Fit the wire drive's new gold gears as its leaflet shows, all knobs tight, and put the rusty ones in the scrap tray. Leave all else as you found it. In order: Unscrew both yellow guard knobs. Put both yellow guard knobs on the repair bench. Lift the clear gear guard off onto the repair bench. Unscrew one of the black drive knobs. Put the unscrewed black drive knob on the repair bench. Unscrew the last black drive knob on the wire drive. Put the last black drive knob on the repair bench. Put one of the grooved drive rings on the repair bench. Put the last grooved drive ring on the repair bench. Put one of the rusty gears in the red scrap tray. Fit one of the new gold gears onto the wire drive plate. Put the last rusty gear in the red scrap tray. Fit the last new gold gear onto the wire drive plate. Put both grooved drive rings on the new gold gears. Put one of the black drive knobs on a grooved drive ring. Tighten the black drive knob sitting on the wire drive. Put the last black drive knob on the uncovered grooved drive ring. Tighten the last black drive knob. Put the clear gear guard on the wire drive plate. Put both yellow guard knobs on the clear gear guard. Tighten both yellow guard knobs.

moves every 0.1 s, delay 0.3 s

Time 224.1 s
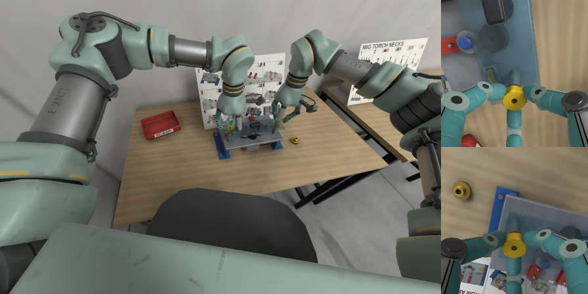C553 R555599355501600500401501488021t500481646i516510646m484508646e599544300 L505599346500600500566500425021t500519646i517490646m485491646e437529332

R500497499500422500500 L499498500500422500500
R500497499500422500500i474481481 L499498500501422500500
R500497499500423500500 L499498500501422500500
R500497499500423500500 L499498500501422500500
R500497500501423500500 L499498500500422500500
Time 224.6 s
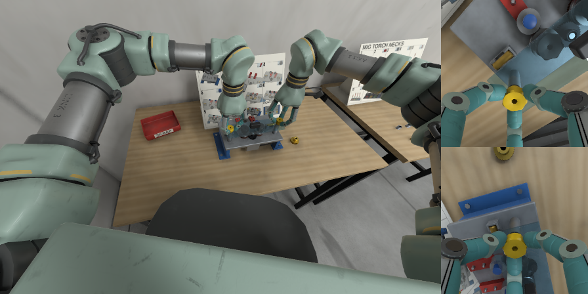C553 R555599355500600500461500408020t500482645i515511646m485509646e599539299 L506599346500600499598500520021t500519646i516490646m485491646e436534333

R500497500501422500500 L498498500500422500500
R500497500501422501500 L498498500500422500500e500517502
R500497500500422500500i475480481m527487482 L498498500500423500500
R500497500500422500500 L498498499500423500500
R499497500500422500500 L498498499500422500500
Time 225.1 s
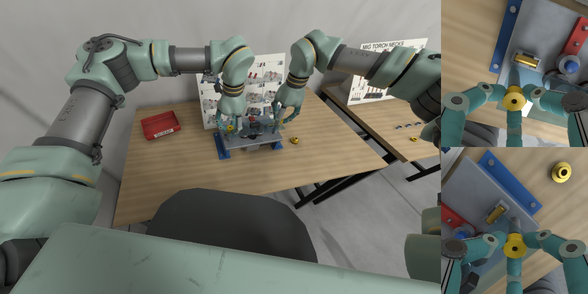C553 R555599355500600500568500427020t500482646i515511646m484509646e598534299 L506599346500600500522500598021t500518646i516490646m485491646e436539334

R499497500501422500500 L498498499500422501500
R499497500501422500500 L498498499500422501500e503519501
R499497500501422500500 L499498499500422500500
R499497500500422500500m527488482 L499498499500422500500
R498497500500423500500 L499498499500422500500
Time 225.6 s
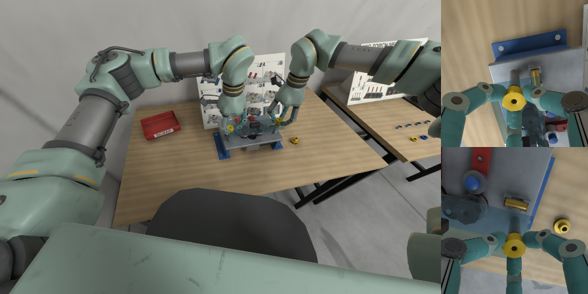C553 R555599355499600500597501522020t500481646i515510646m485508645e597531299 L506599346500600500426500568021t500518646i516490646m485491646e436546334

R498497500500423500500 L499498499500423500500
R498497500500426500500 L499498498500426500500
R498497499500445500500 L499498498500446500500
R498497499500468500500 L499498498500468500500
Lt500480490i478515485m522515485
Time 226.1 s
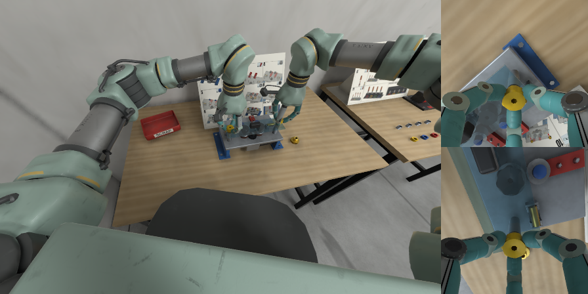C553 R555598355500600499540501592020t500481646i516510646m485508645e596528299 L506598346500600500402500480020t500518646i516490646m485491645e438553334

Rt500522488i475480481m526489483 Lt500485492i483513489m517513489
hold
Lt500484492
Rt500512495i486489492m514494493 Lt500491496i491506495m509506495
Rt500501500i499500500m500499500 Lt500499500i500499500m501500500
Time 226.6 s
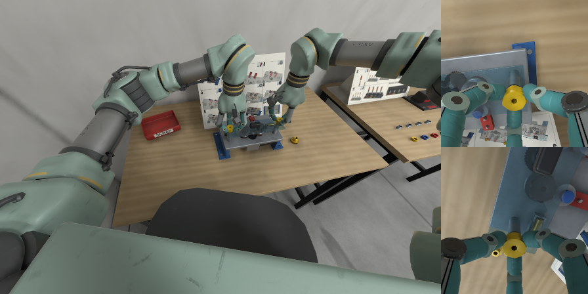C553 R555598355500600499503501600020t500481646i516509646m486509645e596527298 L506598346499600500416499445021t500519646i517491646m485492646e438555334

R498497499500513500500t500499500i501501500m499500500 L499498498500513500500t500501500i501499500m499499500
R498497499500535500500t500498500i502501500m498501500 L499498499500535500500t500502500i502499500m498499500
R499498499500557500500t500497499i503502499m498502499e498504503 L499498499500557500500t500503500i503499500m498499500e498489500
R499498499500570500500t500495500i505503500m495503500e501511503 L499499499500570500500t500506500i506498500m495496500
R500499498500575500500t500494500i505503500m493503500 L499499499500576499500m494496500
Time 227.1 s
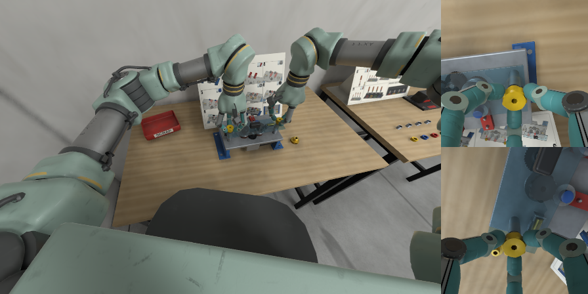C553 R555598355500600499513501599025t500478647i518510647m483510646e596527299 L506598346499600500411499454026t500521647i518489646m482490646e438554334

R500499498500577500500t500497500 L499499499500577500500t500504500
R500500498500578499500t500499500 L499499499500578500500
R499499499500578499500i501501500m499500500 L500498499500577500500
R499499499500578499500 L499498499500577500500
R499499499500577500500 L499498499500577500500
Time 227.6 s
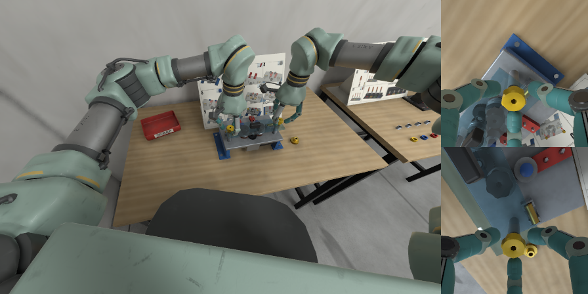C553 R555598355499600500590501544038t500473646i523513646m476514646e597531299 L506598346500600500413500549038t500527647i524487646m476486646e437548334

R499498499500577500500 L499498499500578500500
R499498498500577500500 L499499499500578500500
R499498499500578500500 L500499499500578500500
R500499498500578500500 L499499499500577500500
R500499499500578500500 L499499499500577500500e502491499
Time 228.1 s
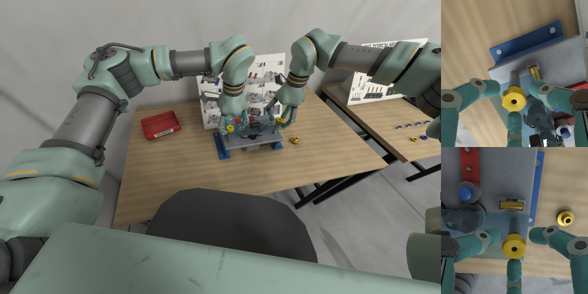C553 R555598355499600500583500444038t500473646i524514646m476514646e598534299 L506598346500600500499500600039t500527647i524487646m476486646e436540334

R500499499500578499500 L499498499500577500500
R499499499500578499500 L499498498500578500500
R499499499500578499500 L499499499500578500500
R499499498500577500500e499516503 L499499499500578500500
R499499498500577500500 L500499499500577500500
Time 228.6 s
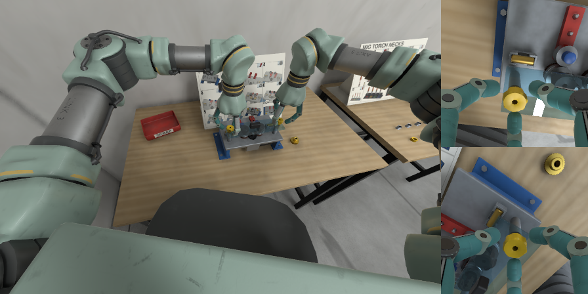C553 R555598355500600500503500400038t500473646i524514646m476514646e599537299 L506598346500600500580500560039t500527647i524487646m476486646e436535333

R500498499500577500500 L500498499500577500500
R499498499500578500500 L500498499500577500500
R499498499500578500500 L499499499500578500500
R499499499500578500500 L499499499500578500500
R499499499500565499500 L499499499500565500500
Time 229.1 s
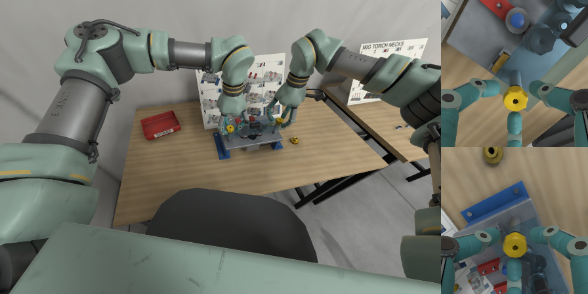C553 R555598355500600500415500447038t500473646i524514646m476513646e599543300 L506598346500600500592500461039t500527647i524487646m476486646e437530332

R499499499500543500500 L499498499500543500500
hold
R499499499500507500500
hold
hold
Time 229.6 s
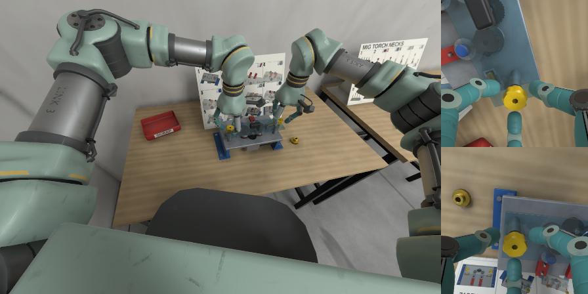C553 R555598355500600500405500532038t500473646i524514646m476513646e599546300 L506598346500600500527500404039t500527647i524487646m476486646e437527331

R500499498t500504500i497498500m503499500 L499500499t500496500i497501500m503502500
Rt500510500i491495500m509495500 Lt500490500i491505500m509505500
Rt500505498i493496497m507496498 Lt500494498i493504498m507504498
Rt500502500i498499500m501499500 Lt500498500i498501500m502501500
Rm503498500 Li496502500m504502500
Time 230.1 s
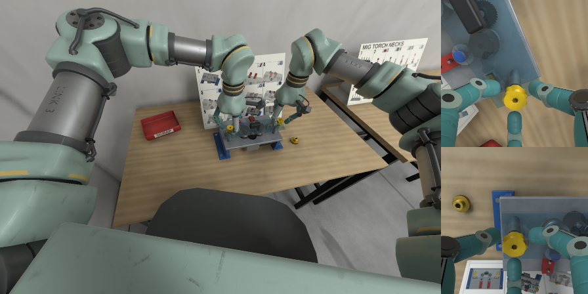C553 R555598355500600500406500534032t500477646i521512647m478512646e599547300 L506598346500600500526500403033t500524647i522488646m478488646e437527331

R499498499500496500500t500506498i492495497m507496497 L499499499500496500500t500490497i490506496m510506496
R499498499500477500500t500514494i483490491m517491491 L499499499500477500500t500481492i479512488m521512488
R499498499500454500500i482489491m516491491 L499499499500454500500t500476487i473516481m526515482
R499498499500435500500t500513494i483489490m517491491 L499498499500435500500t500482491i480512487m518511488
R499497499500426500500t500514493i482488489m518491490 L499498499500426500500t500484492i482511489m516510490e499513503
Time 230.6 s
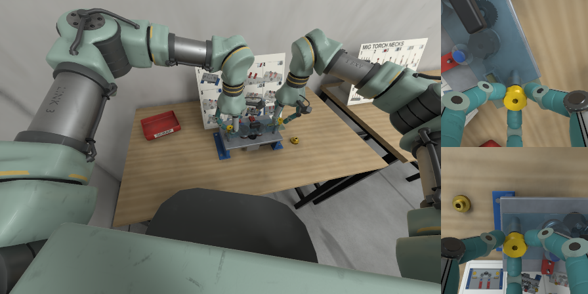C553 R555599355500600500403500523022t500481645i516511645m484509645e599546300 L505599346500600500536500407021t500520646i516491646m485491645e437527332

R499498499500423500500t500516493i481487488m520490489 L499498499500423500500t500483492i481512488m518511489
R500497499500423500500t500518491i478485485m522489486 L500498499500423500500t500481491i478514486m520512487
R500498499500423500500t500520490i476483483m525488484 L499498499500422500500t500479489i476515483m523514484
R500497499500423500500t500520489i475483482m525487483 L499498499500422500500t500478488i475516482m524514483
R500498499500422500500 L499498500501422500500
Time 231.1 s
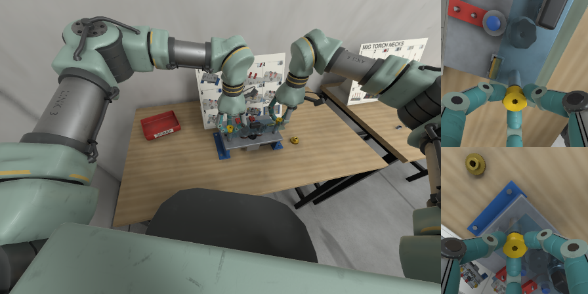C553 R555599355500600500427500432021t500482645i516511645m484508645e599541300 L506599346500600499598500478021t500519646i516490646m485491645e437531332

R500497499500422500500 L499498500500422500500
R500497499500422501500 L499498500500423500500
R500497499500422501500 L499498500500422500500e502518503
R500497499500422501500 L499498500500422501500
R500497499501423500500i476482482m526488483 L499498500500422501500
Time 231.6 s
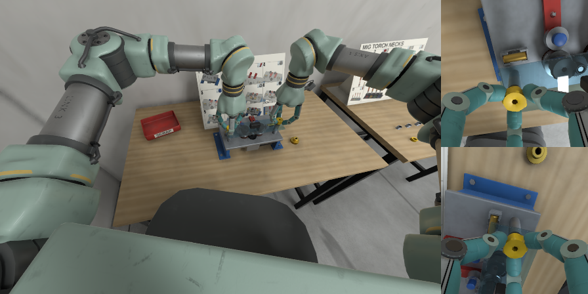C553 R555598355500600500512500401020t500482645i515511645m484508645e598536299 L506599346501600500575500566021t500519646i515490645m485491645e436535333

R500497499501423500500 L499498500500422500500
R500497499501423500500 L499498500501422500500
R500497499500422500500i477481483 L498498499501422500500
R500497499500422500500 L498498499500422500500
R499497500500422500500 L498498499500423500500
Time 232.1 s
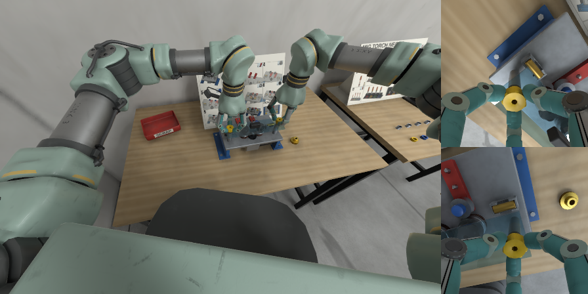C553 R555598355500600500592500460020t500482645i515511645m484508645e598532299 L506599346500600500480500598021t500519646i515490645m485491645e436542334

R499497500500422500500 L498498499500423500500
R499497500501422500500 L499498499500422500500
R499497500501422500500 L499498499500422500500i475518482e506520501
R499497499501422500500 L499498499500422500500
R499497499500426500500m525489484 L499498499500426500500
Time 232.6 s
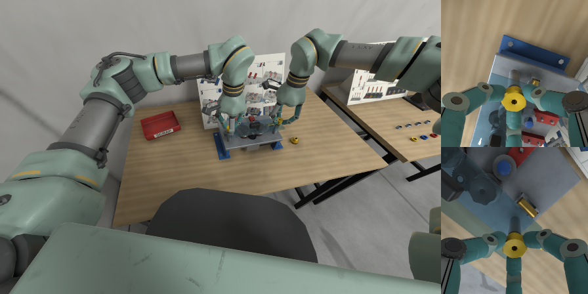C553 R555598355500600499580501560020t500481645i516510645m485508645e597529299 L506599346500600500405500532020t500519646i515490645m485491645e436548335

R499497499500446500500 L499497499500446500500
R498497499500469500500 L499498499500468500500
Lt500481490i477516485m521513487
Lt500484492i481514488m517511490
Lt500485493i482513489m516510491
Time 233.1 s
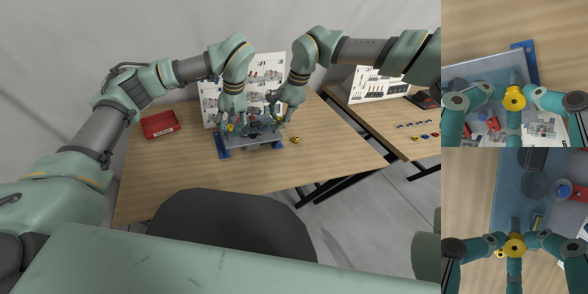C553 R555597355500600500506500600020t500481645i516510645m485508645e596526298 L506597346499600500415499448020t500519646i516490646m485491645e438553334

hold
Rt500511495i487490493m514494493 Lt500492497i490507495m508505496
Rt500501500i499500500m501500500 L498498498500501500500t500499500i499500500m501500500
R499497499500512500500t500498500i501501500m499501500 L498498498500513500500t500501500i501499500m499499500
R499498499500534500500t500497500i502501500m498501500 L498498498500535500500t500502500i502499500m498499500
R499499499500556500500t500497499i503501499m498502499 L499499499500557500500t500504499i503499499m497499499
R499499499500570500500t500496500i504502500m496502500 L499499499500570500500t500505500i505498500m495497500
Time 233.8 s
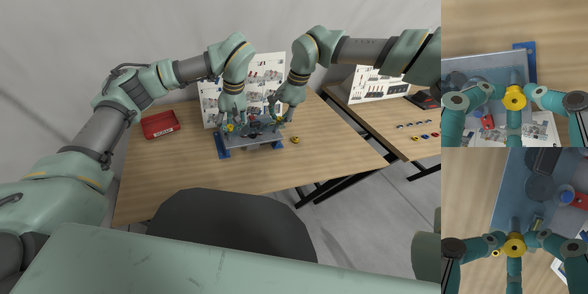C553 R555597355500600500508500600025t500479646i518511646m483510646e596526298 L505597346499600500414499450025t500521647i518489646m483490646e438553334

R499499498500576500500t500495500i505502500m494503500 L499499499500575500500t500505500i506498500m494496500
R500499498500577500500t500496501i504502501m494503501 L499498499500577500500i504498501m495497501
R500499498500578500500m497502501 L499498499500578500500
R500499499500578500500 L500498499500578500500
R499499499500578500500 L500499499500577500500
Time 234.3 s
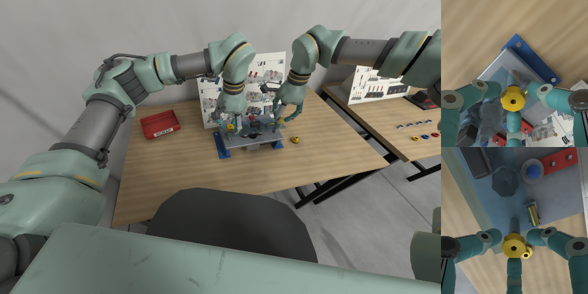C553 R555597355499600500579500562036t500474646i522513646m477513646e597528298 L505597346499600500405499530037t500526646i523487646m477486646e437546334

R499499499499578500500 L500499499500577500500
R499498499500577500500i501500500 L499499499500577500500e501489499
R499498499500578500500 L499498499500578500500
R499498499500577500500 L499498499500578500500
R499499498500578500500 L499498498500578500500
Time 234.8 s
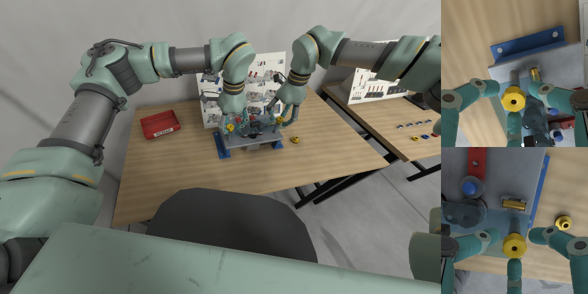C553 R555597355499600500593501462038t500473646i523514646m476514646e597530298 L506597346500600500478499598039t500527646i524486647m476486646e436539334

R500499498500578500500 L499499499500577500500
R500499499500578499500 L499499499500577500500
R499499499500578500500 L499499499500577500500
R499499499500577500500 L499498499500578500500
R499499499500577500500 L499499499500578500500
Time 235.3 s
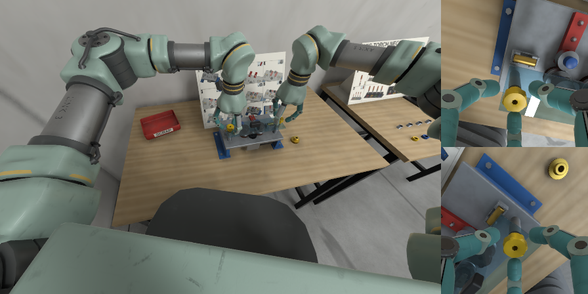C553 R555597355500600501514501401039t500473646i524514646m476514646e598533299 L506597346500600500574500568039t500527646i524486647m476486646e436534333

R500498499500577500500e498514504 L500498499500578500500
R500499499500578500500 L500499499500577500500
R499499499500578500500 L500498499500577500500
R499499498500578500500 L499499499500577500500
R499498498500578500500 L499499498500578500500
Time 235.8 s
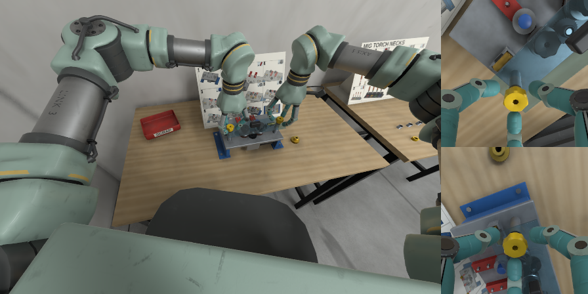C553 R555597355500600500415500447039t500473646i524514646m476514646e599538299 L506597346500600500592500460039t500527646i524486647m476486646e437529332

R499498498500565500500 L499499499500565500500
R499499499500543500500 L499499498500543500500
L499499499500521500500
R499499499
hold
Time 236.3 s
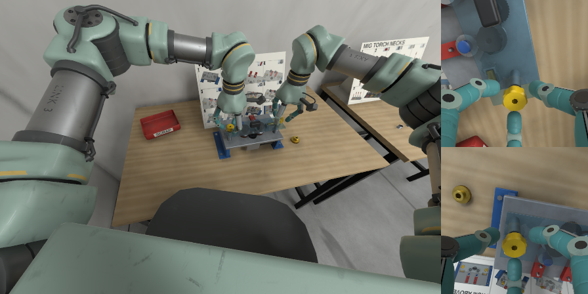C553 R555597355500600500405500531039t500473646i524514646m476514646e599542300 L506597346500600500529500404039t500527646i524486647m476486646e438526331

hold
Rt500504500i497498500m503498500 L499498499t500496500i496502500m503502500
Rt500508500i493496500m507496500 Lt500490500i491505500m509505500
Rt500506498i492496497m508496497 Lt500495498i492504497m507504498
Rt500502500i498499500m502499500 Lt500498500i497501500m501501500
Rt500504500i496498500m503498500 Lt500499500i499501500m502501500
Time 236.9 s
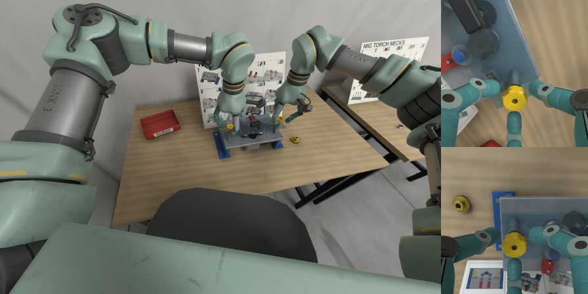C553 R555597355500600500406500534033t500476646i522512647m478512646e599543300 L506597346500600500526500403032t500523646i521488647m479487646e438525331

R499498499500496500500t500502499i496498499m503498499 L499498499500496500500t500489497i488507495m511506495
R499498499500477500500t500511495i485491493m514492493 L499498499500477500500t500481492i477513487m522513488
R499499499500454500500t500515492i481489488m519489489 L499498499500454500500m520512488e500511503
R499498499500435500500 L500498499500435500500t500484492i480512488m517511490
R500498499500426500500 L500498499500426500500
